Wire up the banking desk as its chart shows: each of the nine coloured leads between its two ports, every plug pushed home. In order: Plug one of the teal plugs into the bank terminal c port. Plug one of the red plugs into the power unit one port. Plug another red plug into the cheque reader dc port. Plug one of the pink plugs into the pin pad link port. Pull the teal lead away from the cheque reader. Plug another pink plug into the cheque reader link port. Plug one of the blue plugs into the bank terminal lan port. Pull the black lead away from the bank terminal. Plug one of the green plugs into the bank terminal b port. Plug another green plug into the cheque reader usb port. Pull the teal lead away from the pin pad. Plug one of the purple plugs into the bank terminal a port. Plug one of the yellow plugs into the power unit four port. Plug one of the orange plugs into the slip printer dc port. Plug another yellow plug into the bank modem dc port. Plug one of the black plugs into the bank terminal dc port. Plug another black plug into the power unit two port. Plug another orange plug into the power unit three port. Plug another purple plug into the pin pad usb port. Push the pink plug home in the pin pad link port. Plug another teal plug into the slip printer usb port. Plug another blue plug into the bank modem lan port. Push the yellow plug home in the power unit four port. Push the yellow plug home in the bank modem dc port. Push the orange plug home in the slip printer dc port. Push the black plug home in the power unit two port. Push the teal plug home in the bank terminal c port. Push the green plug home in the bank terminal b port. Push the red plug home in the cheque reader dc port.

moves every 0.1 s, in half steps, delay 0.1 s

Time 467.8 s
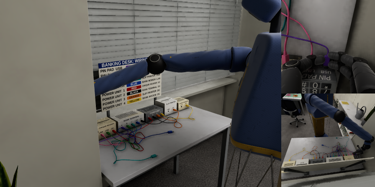C517 R412677555497600499428497431007t500480661i515509661m485511662e521555561

hold
R503508500
R506508495
R510508490
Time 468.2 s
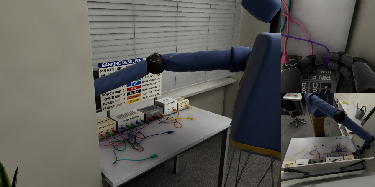C517 R412677555497600499428497431007t500480661i515509661m485511662e521555561

R511508488502498494500
hold
R510508487
hold
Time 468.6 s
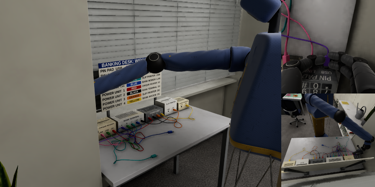C517 R412677555498600498427498432007t500481660i515509661m485512662e521554562

hold
hold
hold
R506508489507496500500
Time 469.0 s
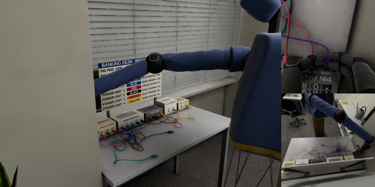C517 R413677555499600498427498432007t500481660i515509661m485512662e521554562

R506508489510494503500e499516484
R504506491509492504500e498520489
R502506494508492503500e498522486
R498506496
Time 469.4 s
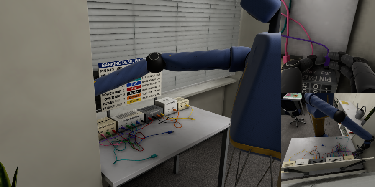C517 R413677554496600502428499430007t500481660i515509661m485512662e521554564

R496506499
R494506501e494536461
R493506502e494544455
Re492538454
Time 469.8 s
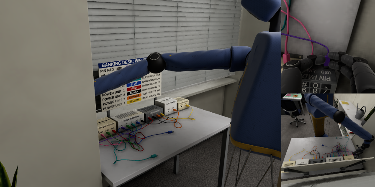C517 R413677555494600504429499429007t500481660i515509661m485512662e521555565

R495506504
hold
R495506504
hold
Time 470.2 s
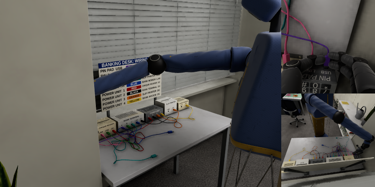C517 R413677555494600504429498429007t500481661i515509662m485512662e521557565

R500506497
R504506491
R508506486
R510506483
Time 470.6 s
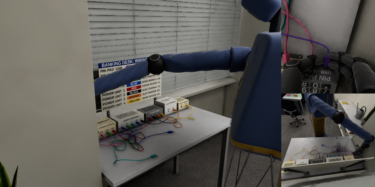C517 R413677555494600504429498429007t500481661i515509662m485512662e522556566

R510506483
hold
hold
hold
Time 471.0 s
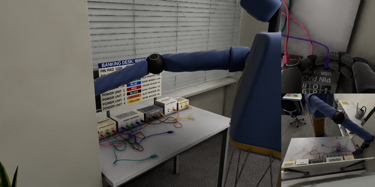C517 R413677554495600504429499430007t500482660i515509662m485513662e522555566

hold
R504504488502496501500
R503504490498496503500
R502504491496496505500
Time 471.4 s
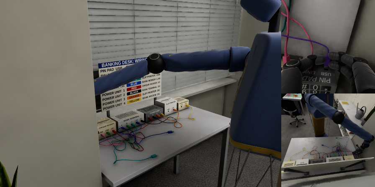C517 R414677554494600503429498429007t500482660i515509662m485513662e522555567

hold
R500502490498498503500
hold
hold
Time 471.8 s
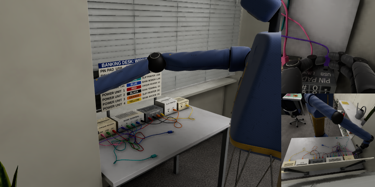C517 R413677553492600501430495429007t500482660i515509662m485513662e523554571

R498502496
R497502498497498500500
R494502501
R493502502
hold
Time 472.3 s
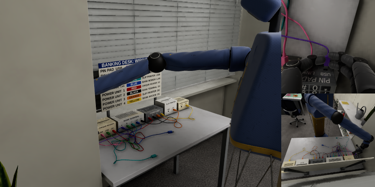C517 R413677554492600500430495429007t500482660i515509662m485513662e523555571

R496502499
hold
hold
R501502498498496499500
R504500498497494500500
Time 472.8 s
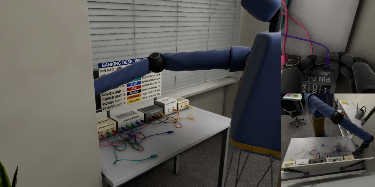C517 R413677554491600500430494428007t500482660i515509662m485513662e523555572

R507500498496492502500
R507500498496492502500
R507500498
hold
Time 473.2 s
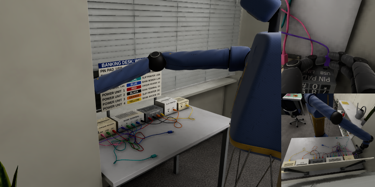C517 R413677554491600498434493425007t500482660i515510662m485513662e524553575

hold
R503502500
R503502502
R502502504i500484490m500484491
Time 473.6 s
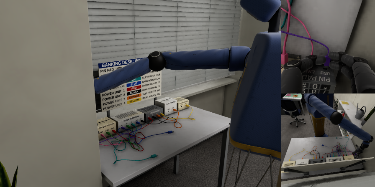C517 R413677554491600498434493425006t500483660i515510662m485514662e524553576

R504504505
hold
R503504502
hold
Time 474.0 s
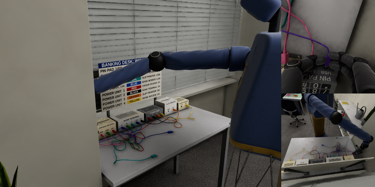C517 R413677554491600498434493425006t500483660i515510662m485514662e524553576

hold
hold
R504504501498500496500
R504502498499500492500
R504500495498500489500
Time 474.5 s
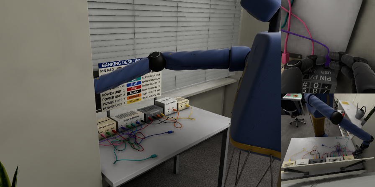C517 R413677555493600498434494425006t500483660i515510662m485514662e523554574

R505498494499502492500
hold
hold
hold
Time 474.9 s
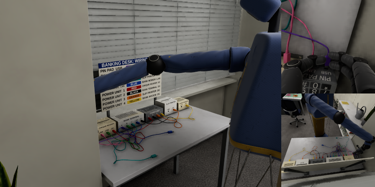C517 R414677555498600498433497426006t500483660i515510662m485514662e521557565

R504498498497500500500
R503496500496500502500
R503494500495502504500
R503494500
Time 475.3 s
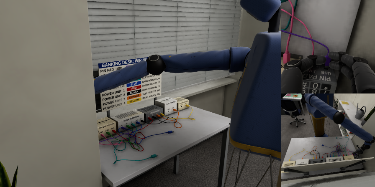C517 R413676554498600496433496426006t500483660i515510662m485514662e522556566

hold
R504498498499500502500
R504498498
hold
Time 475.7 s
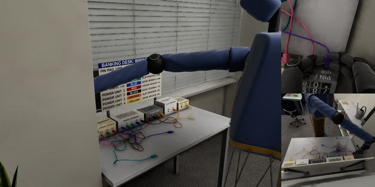C517 R413676554497600494432494427006t500483661i515510662m485514662e522556570

hold
hold
R503496500
R503494502
hold
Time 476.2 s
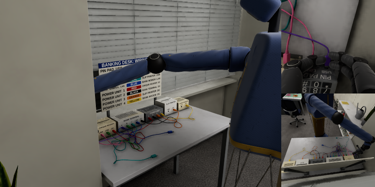C517 R413676555496600494432493427006t500483661i515510662m485514662e522555570

hold
hold
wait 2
R507496498
hold
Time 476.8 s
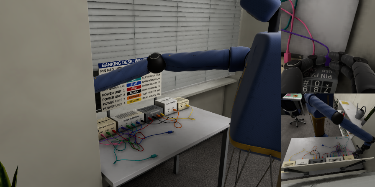C517 R413675555496600494432493427006t500483661i515510662m485514662e523555571

hold
R504498498
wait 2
R500498500
R498498503
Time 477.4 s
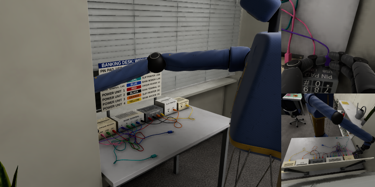C517 R414675555496600494432493427006t500483661i515510662m485514662e523555572

R498498503
R499498504
R499498504
hold
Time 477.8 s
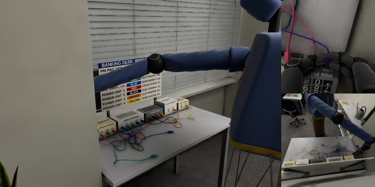C517 R413675556496600494432493427006t500483660i515510662m485514662e522556570

hold
R500500503502504504500
R500500503504508508500
R500500503506508509500
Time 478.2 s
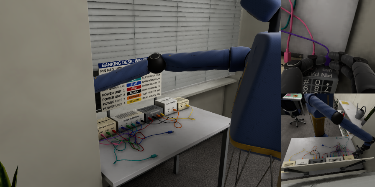C517 R413675556495600495431492428006t500483660i515510662m485514662e523556571

R499500504504506508500
R496500505504504505500
R495498506
R494498508502500501500
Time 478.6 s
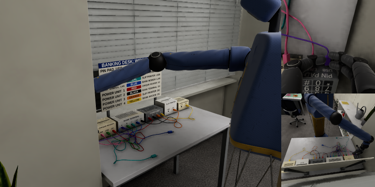C517 R413676556490600498429492430006t500483661i515510662m485514662e524554576

R494498511503500500500
R494498511
hold
hold
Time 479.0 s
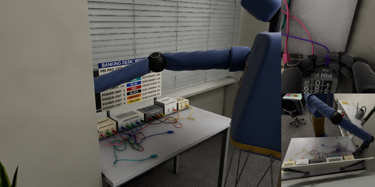C517 R412676556491600499429493430006t500483661i515510662m485514662e524555575

R497498510498500503500
R498498509495500504500
R498498509493500502500
R500498507493500502500
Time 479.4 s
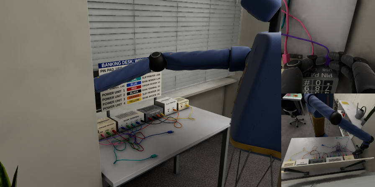C517 R413676556490599497429490430006t500483661i515510662m485514662e524554577

R498498506493500502500
R498498506493500502500
R498498506495500504500
R498498506495500504500
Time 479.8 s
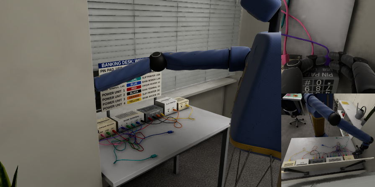C517 R412675556489599492429487431006t500483661i515510662m485514662e525555581

R497500508498502503500
R496500509502502504500
R494500508504502505500
R493500510504502505500
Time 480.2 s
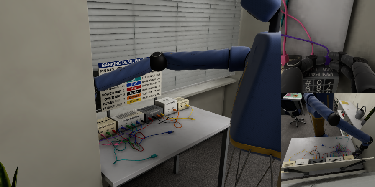C517 R412675556488599492428485432006t500483661i515510662m485514662e526555583

R494500511502500501500
R493500512501498498500
R493500512500498497500
R493498512
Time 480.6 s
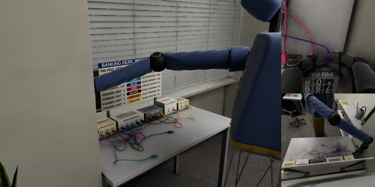C517 R412675556488599493428487431006t500483661i515510662m485514662e526555581

R493498512500498500500
hold
hold
R494500511503502502500
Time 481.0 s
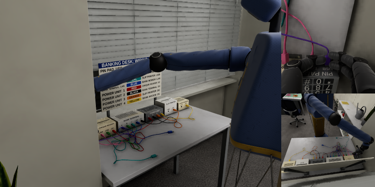C517 R412675556489599492429487431006t500483661i515510662m485514662e525555579

R496500509506502505500
R496502509508502506500
R496502509506502505500e496498495
R494500511505502504500
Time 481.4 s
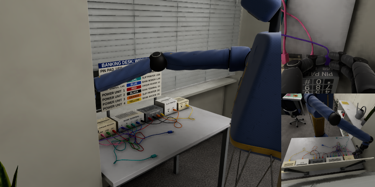C517 R412676556487599497428488431006t500483661i515510662m485514662e525555580

R493500512505502504500
R493502512505502504500
R493502512
R494500511502500504500
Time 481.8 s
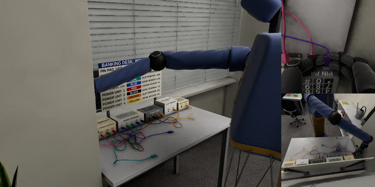C517 R411676557486599500427490432006t500483661i515510662m485514662e525553579

hold
hold
R492500514502498501500
R491502516503498502500
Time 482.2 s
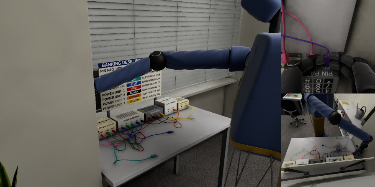C517 R411676557486599501428490432006t500483661i515510662m485514662e525553579

hold
hold
R490500517
hold
hold
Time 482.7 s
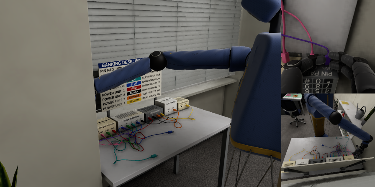C517 R411676557486599502428491431006t500483661i515510662m485514662e525553578

R497500510t500518489i500487491m500487492
R501500506t500509494i500496495m500495495
R504500501t500498497i500507497m500504497
R508500496t500494498i500511498m500507498
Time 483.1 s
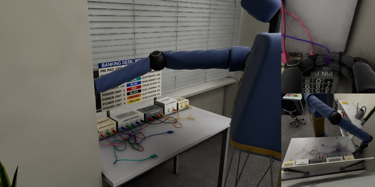C517 R411676557485599503428491431007t500483660i515511661m485515662e525553579

Rt500493499i500511499m500507498
R506498495t500492502i500507501m500506500
R507490498t500493502m500502501
R510480497m500501501
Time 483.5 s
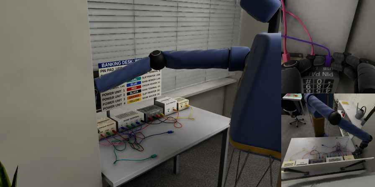C517 R412676557485599503428491431020t500478658i515521660m485521659e525552581

R516466499i500499500
R522454501t500501500
R523452502t500503500m500499500
R523458502
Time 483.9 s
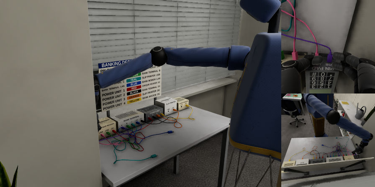C517 R415668557484599502428490431024t500475659i515521660m485522660e527547587

R516470502
R509482502
R505492496
R502496497
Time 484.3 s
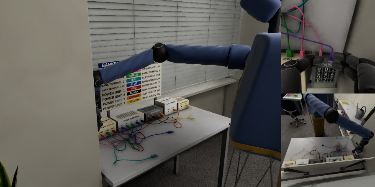C517 R418663558484599502428490431021t500477659i515521660m485521660e530542592

hold
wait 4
R500498497
hold
hold
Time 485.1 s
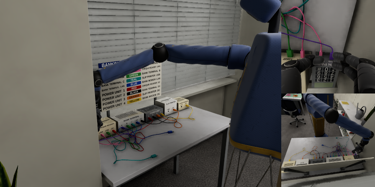C517 R418663558485599502428490431021t500477659i515521660m485521660e530542592

hold
R507500500t500501499i500499500m500499500
R515506504498504499500t500503498i500498499m500497499e500506500
R525512506496506495500t500501499i500499500m500499500
R529518512493508492500
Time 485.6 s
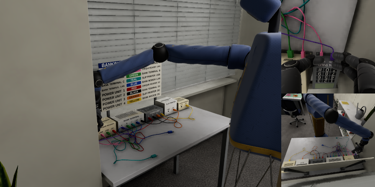C517 R420664558485599502427490432019t500478658i515520660m485520660e530542593

R520524513494506495500t500499501
R506518515497504498500
R500514510
R496508505
